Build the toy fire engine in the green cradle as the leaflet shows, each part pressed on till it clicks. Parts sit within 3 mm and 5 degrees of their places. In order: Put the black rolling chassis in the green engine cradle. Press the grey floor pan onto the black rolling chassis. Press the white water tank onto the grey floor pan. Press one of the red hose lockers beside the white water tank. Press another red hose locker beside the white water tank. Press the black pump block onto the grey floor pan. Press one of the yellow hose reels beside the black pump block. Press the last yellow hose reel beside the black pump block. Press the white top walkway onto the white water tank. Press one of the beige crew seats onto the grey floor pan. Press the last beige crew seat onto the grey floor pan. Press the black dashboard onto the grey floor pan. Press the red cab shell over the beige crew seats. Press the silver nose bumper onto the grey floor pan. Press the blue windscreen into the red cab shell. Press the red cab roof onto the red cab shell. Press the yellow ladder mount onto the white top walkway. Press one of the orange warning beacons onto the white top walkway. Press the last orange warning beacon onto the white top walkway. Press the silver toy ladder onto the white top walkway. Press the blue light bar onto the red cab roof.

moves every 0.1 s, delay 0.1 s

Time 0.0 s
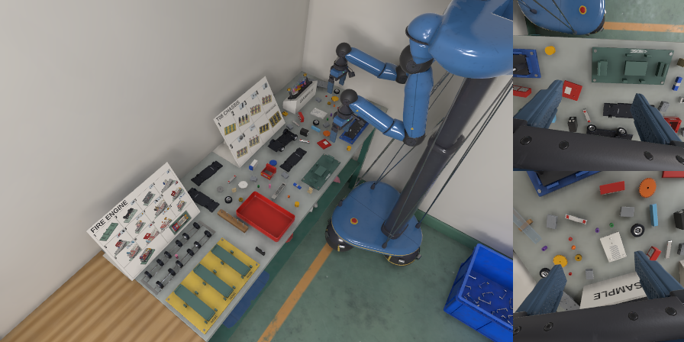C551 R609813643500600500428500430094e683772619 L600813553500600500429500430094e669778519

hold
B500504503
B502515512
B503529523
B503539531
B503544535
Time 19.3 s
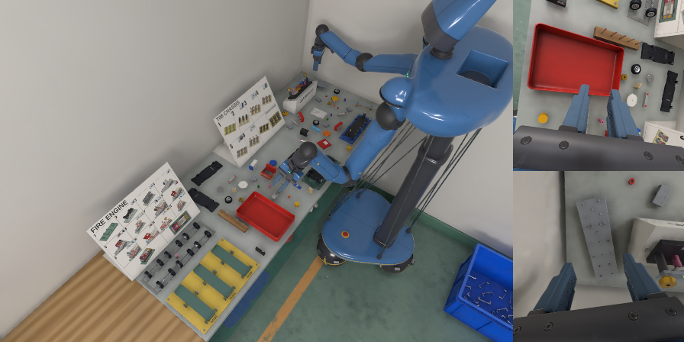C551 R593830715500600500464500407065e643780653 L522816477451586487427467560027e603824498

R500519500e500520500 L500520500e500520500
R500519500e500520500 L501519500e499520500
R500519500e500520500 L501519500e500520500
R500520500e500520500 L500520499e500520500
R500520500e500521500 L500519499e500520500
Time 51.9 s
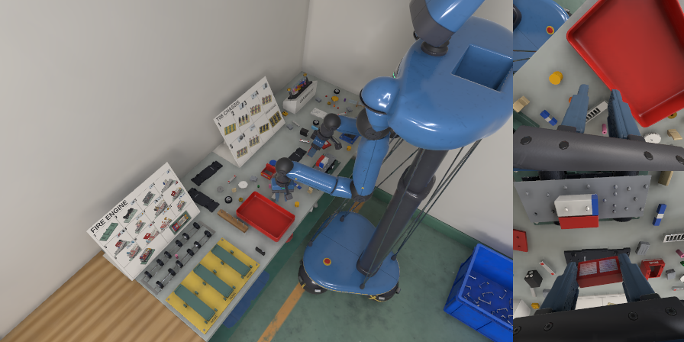C551 R569829539477596514449500414055e659793546 L528840479500600500400500495029e604793458

R501498465499508499500
R501498475499506499500
R500499487
hold
R500500500500500500500
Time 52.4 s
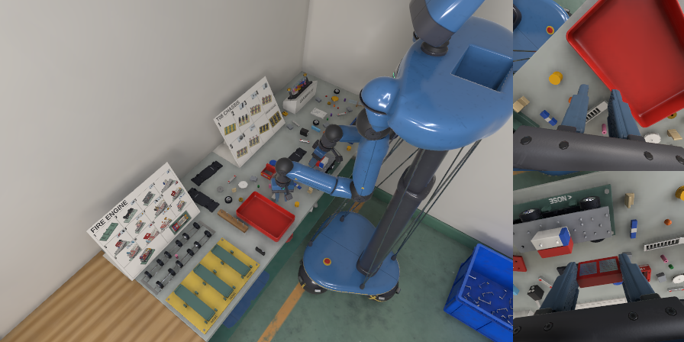C551 R570828525479597516439500420055e654793544 L528840479500600500400500495029e604793458

hold
hold
B496494500
B490485500
B485475499
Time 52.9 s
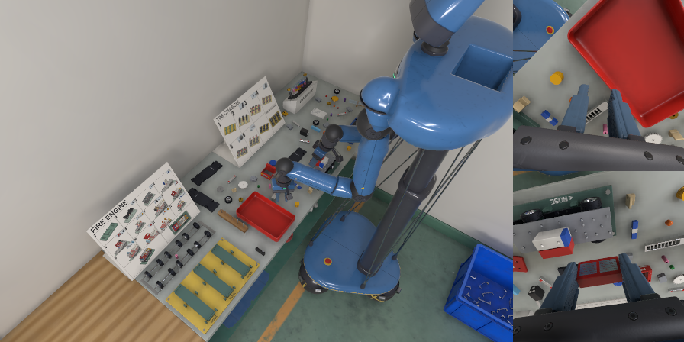C551 R571828526480597516439500420055e654793544 L529841479501600500400501495029e605793458

B482470499
B480468499
B482472499
B488480499
B495491500
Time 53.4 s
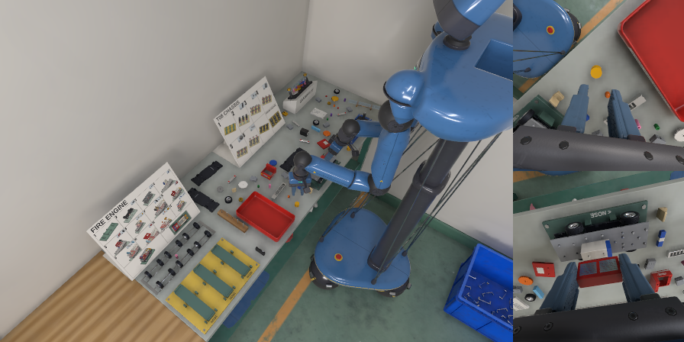C551 R590828533479596515439499421055e672793550 L549839487499600500400499495029e622793464

hold
hold
hold
hold
hold
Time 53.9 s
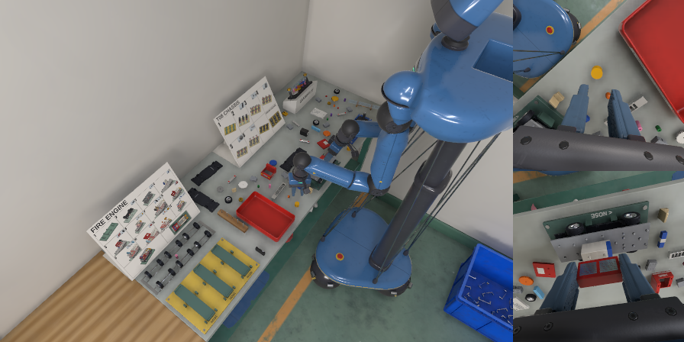C551 R589828533480597516439500421055e674793551 L547840487500600500400501495029e624793465

hold
hold
hold
R498510499 L498512500
R500519500 L499521502
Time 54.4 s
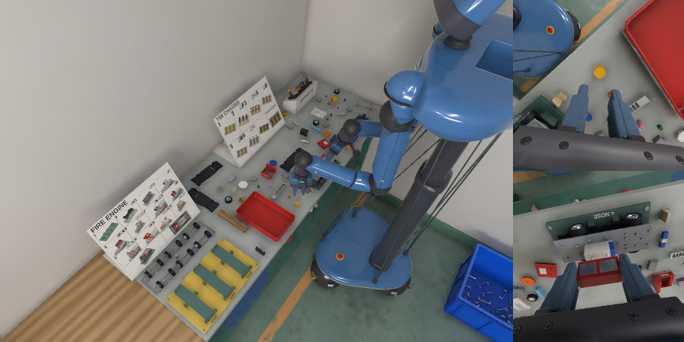C551 R590828533479597516439500421055e674793551 L548841487500600500400500495029e625793466

R501520501 L501521502
R501516501 L501517501
R501509501 L501510500
R500503500
hold
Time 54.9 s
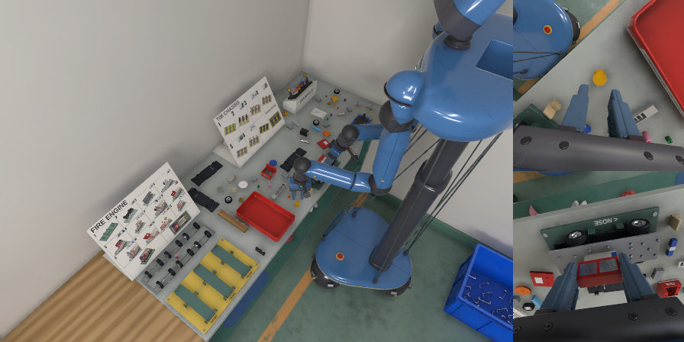C551 R590837534479597516439500421055e676793552 L548850488500600500400500495029e625793465

hold
R500502499 L500500500
R501505498
R501511499
R501516500
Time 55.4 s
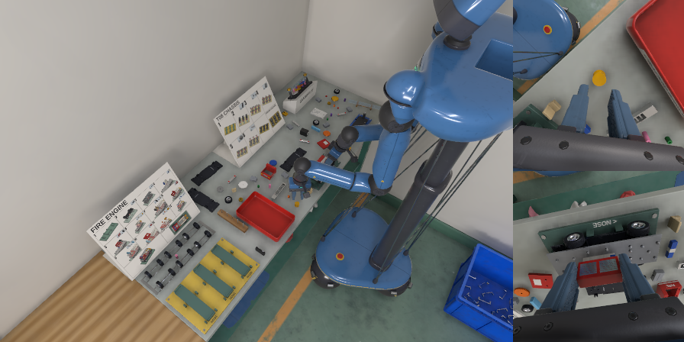C551 R590839533479597516439500421055e676793552 L548850487500600500400500495029e625793465

R500514500
R499510500
R499507501
R500506501
R500507500
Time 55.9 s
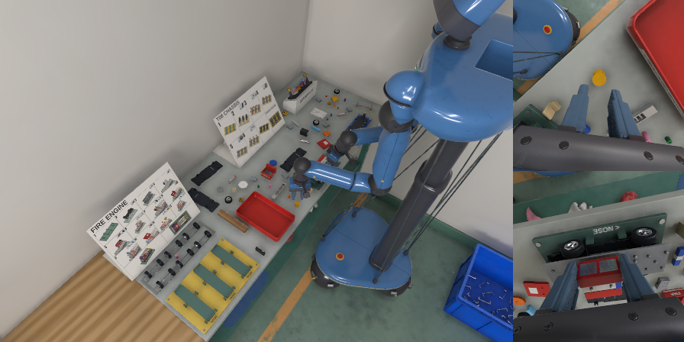C551 R590845533480597516439500421055e676793552 L548850487500600500400500495029e625793465

R500507500
R500507500
R499508500
R499509500
hold
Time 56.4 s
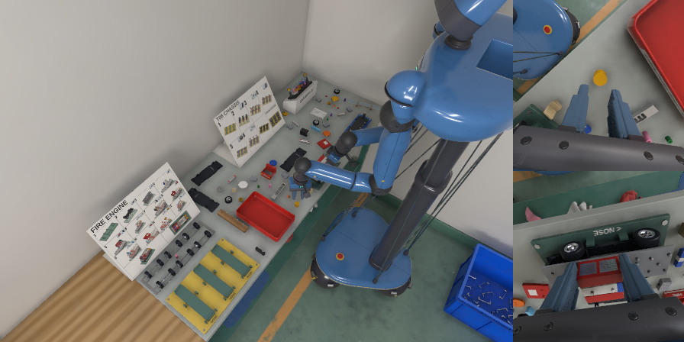C551 R590846534479596516439500421055e676793552 L549850487500600500400500495029e625792465

hold
R500504500
R500500499499500499510
R500499499499500499507
hold
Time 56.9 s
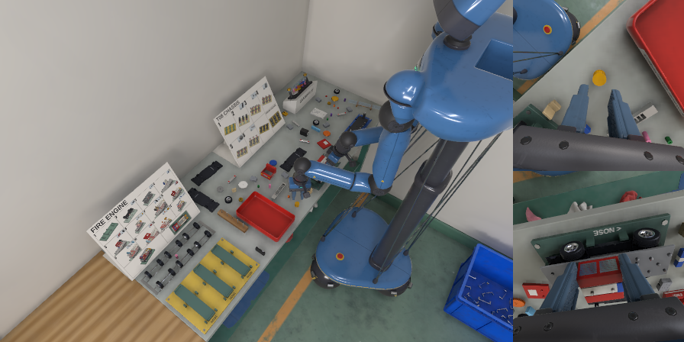C551 R590846534479596516439500421055e677793552 L548850488500600500400500495029e625793465

hold
hold
hold
hold
hold
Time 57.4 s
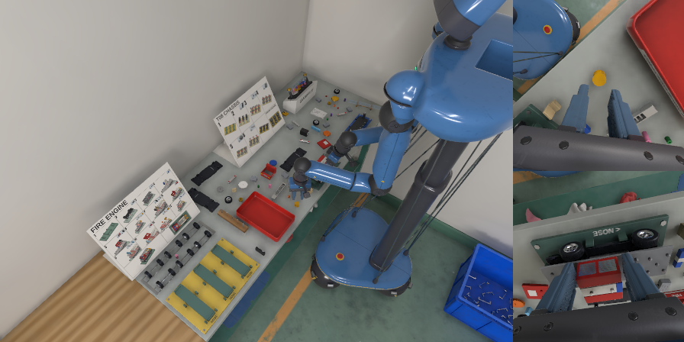C551 R590846533479597516439500421062e676793552 L548850487500600500400500495029e625793465

hold
hold
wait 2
R501500501
hold
R501500500
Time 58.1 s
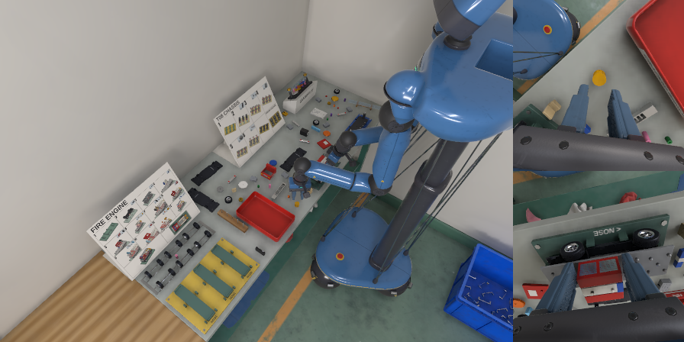C551 R590846534480597516439500421062e677793552 L548850487500600500400500495029e625793465

hold
hold
R500486500
R499474502500501500489
R496475513500507499500
R494483525499514498500
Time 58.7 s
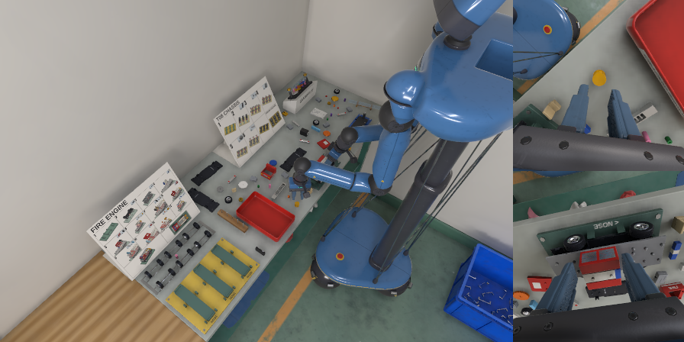C551 R590839535480597516437500422062e676793552 L548850487500600500400500495029e625793465

R490493534497520497500
R488501540497524497500
R487505544497526497500
R487505544497526498500
R487505544496527499500
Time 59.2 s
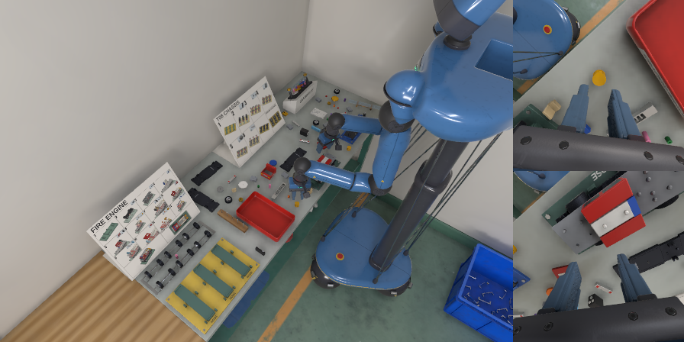C551 R584838555492598516411500455051e668792553 L548850487500600500400500495029e625793465

R487505543496527499500
R487505543496526499500
R487505543496526500500
R486505543496526500500
R486505543496526500500
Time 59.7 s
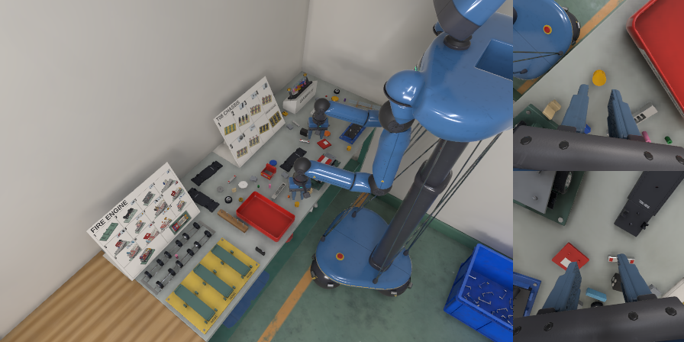C551 R577841579500600509400500505051e656790558 L548850487500600500400500495029e625793465

R486505543496526501500
R486505541496525502500
R488506536497522502500
R490509528498518502500
R494513517499511501500
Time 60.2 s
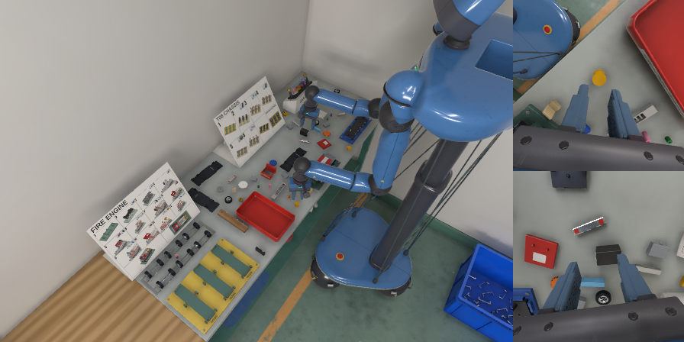C551 R569844601501600500413501549051e643784569 L548850488500600500400500495029e625793465

R497516508
R499511502
hold
hold
hold
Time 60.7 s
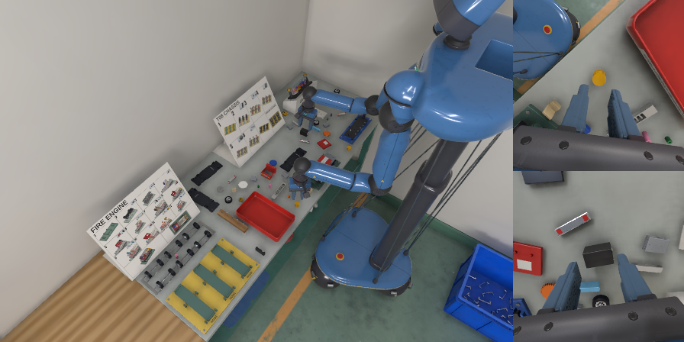C551 R568850605500600500416500554051e640782572 L548850487500600500400500495029e625793465

R501510501
R500520501500499500500
R500521501
R500517500500499501460
R500511500500499501460
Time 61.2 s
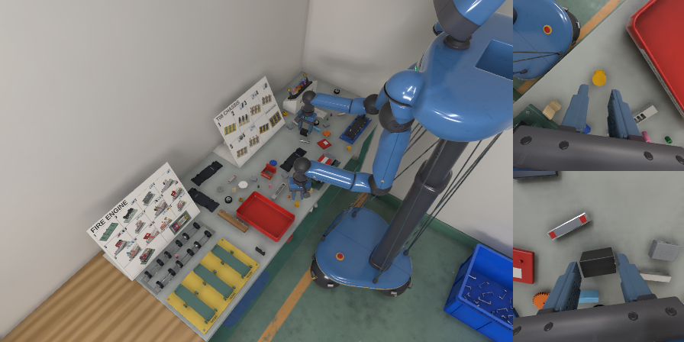C551 R568857605500600500415500553051e639781573 L548850488500600500400500495029e625793465

R500504500500500500460
R500500500500500500460
R500500500500500500490
R500500500500500500490
R500500500500500500490
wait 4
R501488500
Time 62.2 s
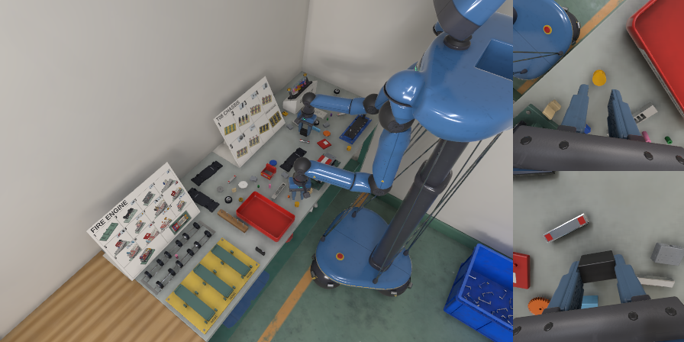C551 R568859605500600500415500553043e639781573 L548850487500600500400500495029e625793465

R501474500
R500462500
R501457497
R505458488
R509465478500501499500
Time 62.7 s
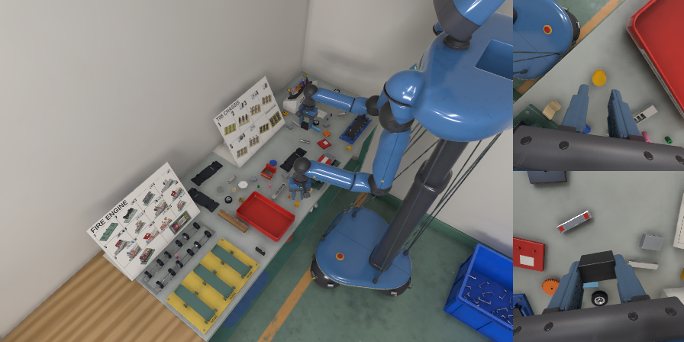C551 R568844605499600500415500553043e641782572 L548850488500600500400500495029e625793465

R514480467500502499500
R517494458500502500500
R518501455500502500500
R519502454499502499500
R519502454499502499500
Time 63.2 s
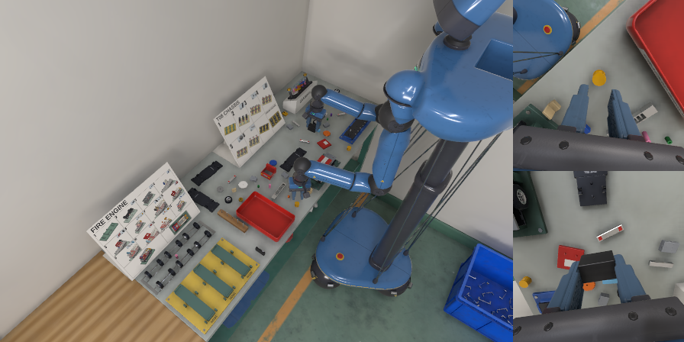C551 R576835586499600501417499555043e652788563 L548850487500600500400500495029e625793465

R518503455500503500500
R518503455
R518502456499502500500
R517502458499502500500
R516502462499502500500
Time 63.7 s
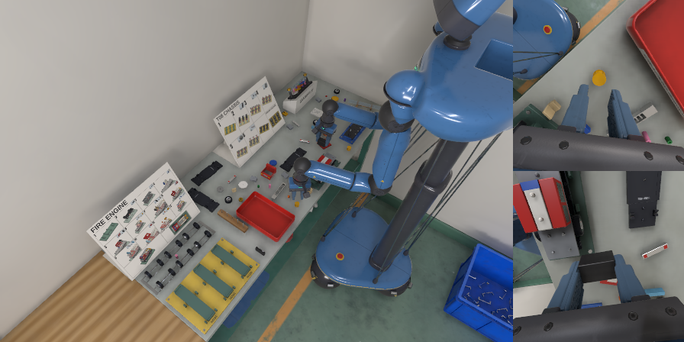C551 R586836561500600501419499559043e664792555 L548850487500600500400500495029e625793465

R513502470
R509501478499501499500
R505501488
R501500496
hold
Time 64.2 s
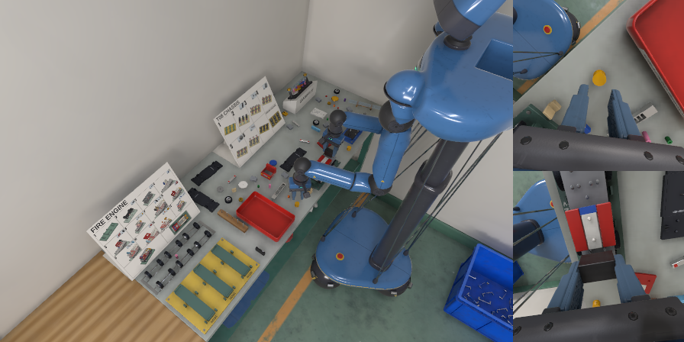C551 R592837546500600500421500561043e670793553 L548850487500600500400500495029e625793465

hold
R500502501
R500505501
R500511501
R500516500
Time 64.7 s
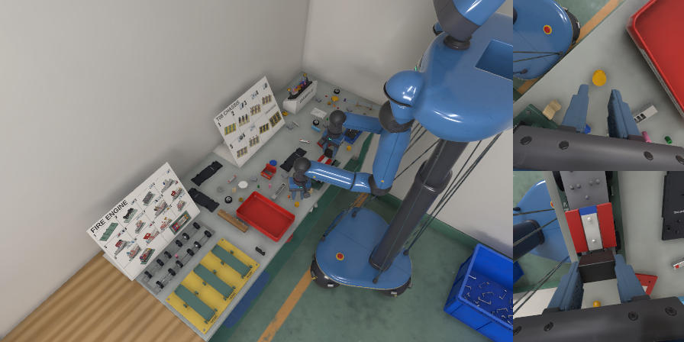C551 R592838547500600500421501561043e670793553 L548850487500600500400500495029e625793465

R500514499
R500509499
R500507500
R500507500
R500506500
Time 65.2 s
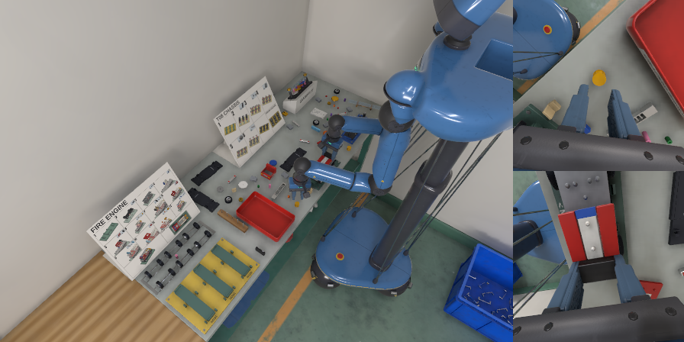C551 R592844546500600500421500561043e671793553 L548850487500600500400500495029e625793465

R500506500
R500507500
R500509500
R500509500
hold
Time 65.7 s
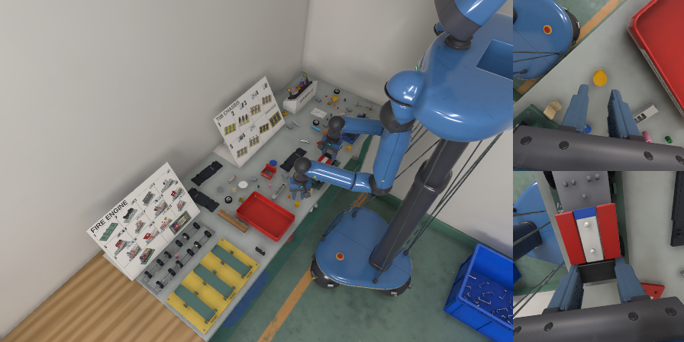C551 R592846546500600500421500561043e671792553 L549849487500600500400500495029e625792465

R500509500500500500500
hold
hold
R500504500
R500500500500500499510
R500499500500500499507
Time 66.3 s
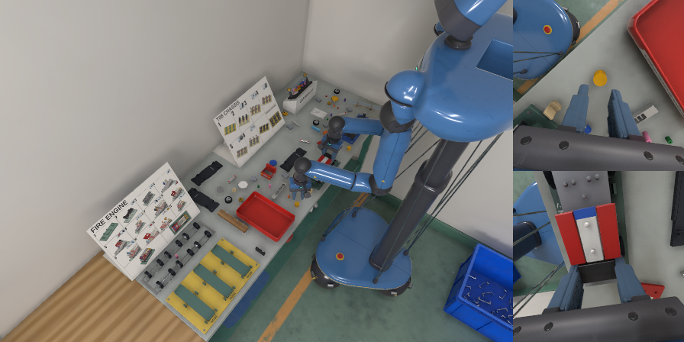C551 R592846546499600500421500561043e671793553 L548850487500600500400500495029e625793465

hold
hold
hold
hold
R500499500
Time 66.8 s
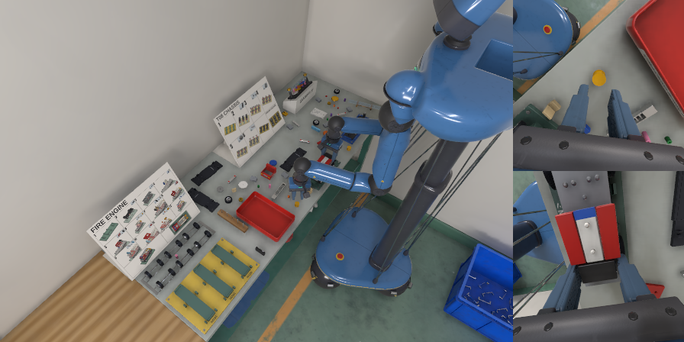C551 R592846546500600500421500561050e671793553 L548850487500600500400500495029e625793465

hold
hold
hold
hold
R501486500
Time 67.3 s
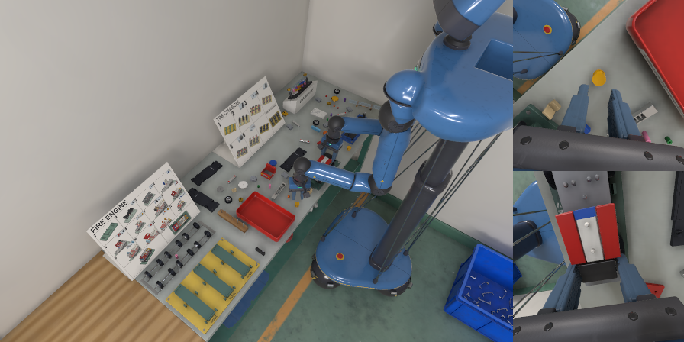C551 R592846546500600500421500561050e671793553 L548850487500600500400500495029e625793465

R504474503500500500479
R516479514
R530491526
R538501532
R540507534
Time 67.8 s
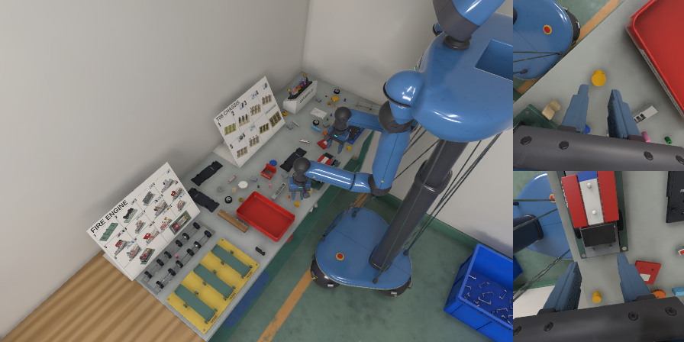C551 R601838554500600499421500561045e677793554 L548850487500600500400500495029e625793465

R540510534501500500500
R539511534
R537513532
R533514528
R522517518
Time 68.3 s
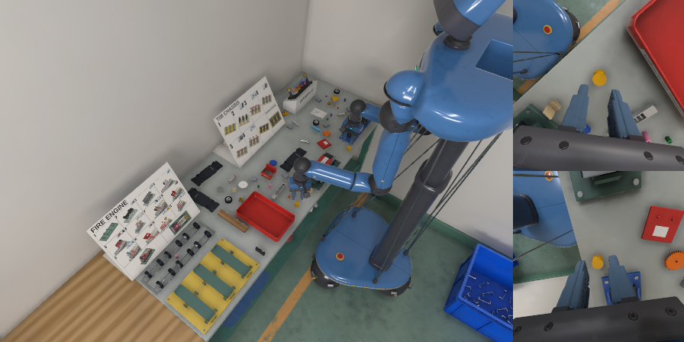C551 R622844572500600499421500561029e697792549 L548850487500600500400500495029e625793465

R510519509
R503513504
hold
R500501500
hold
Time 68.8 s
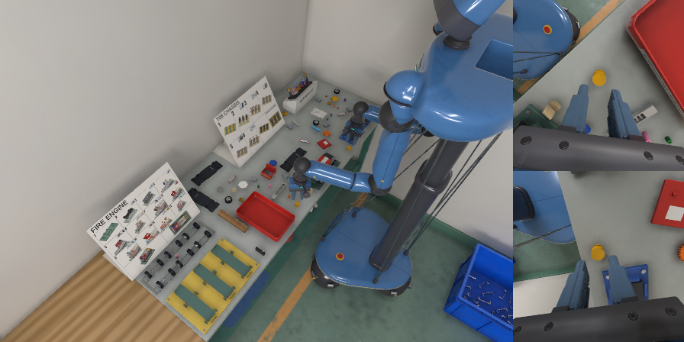C551 R626850576500600500421500561029e700791546 L548850488500600500400500495029e625793465

R500502499
R500512499
R500523500
R500525500
R500520500500500500471
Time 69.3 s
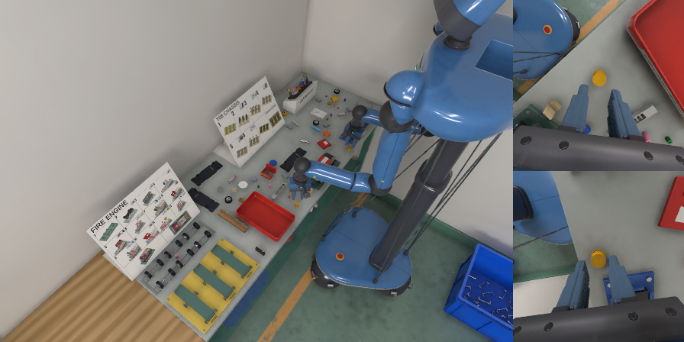C551 R626857576500600500421500561029e700791546 L548850487500600500400500495029e625793465

R500512500
R500505500
hold
hold
hold
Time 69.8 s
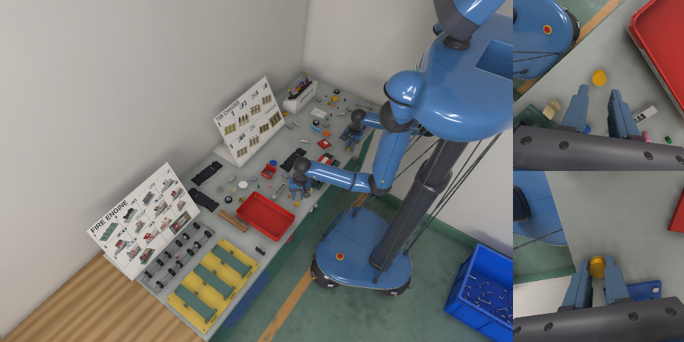C551 R626861576500600500421500561020e699791546 L548850487500600500400500495029e625793465

hold
R500486500
R500470500
R499459499
R496456495
R485464485
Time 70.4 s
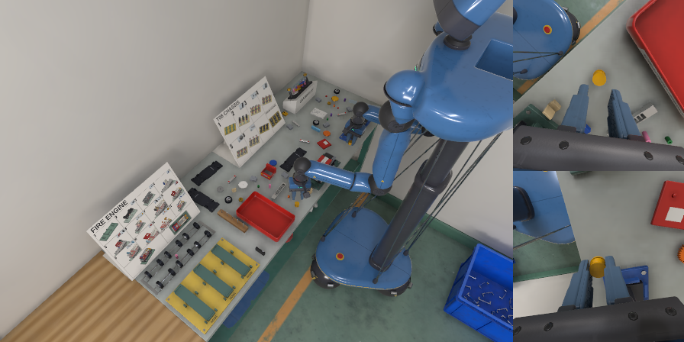C551 R626848575500600500421500561020e700791546 L548850487500600500400500495029e625793465

R473476474
R466489468
R463499465
R464503465
R467503467
